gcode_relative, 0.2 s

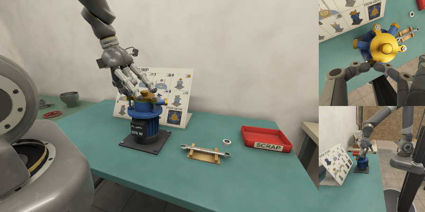R 424 197 203, 19 -17 -97, -8 -98 16, 7, tips 0 -16 158, 30 124 157, 0 14 161, -30 125 157. Camera 104 -285 371, 66 66 -36, 70 -71 -2

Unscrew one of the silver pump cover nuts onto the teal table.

G91 G1 X0.1 Y0.3 Z0.3 A-1.3 B0.8 C5.4 S0.0
M100 (thumb) 0.0 -0.9 -0.5
M100 (index) 0.0 -2.2 1.1
M100 (middle) 0.0 -2.3 -1.5
